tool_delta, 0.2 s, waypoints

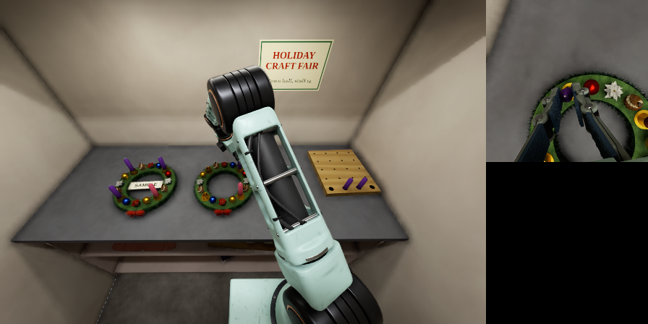R -19 607 613, 27 94 21, 59 1 -80, 18. Base. Camera 726, 0 72 70, 100 0 0

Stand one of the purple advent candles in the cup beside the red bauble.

R500500501500500500519 B500500500
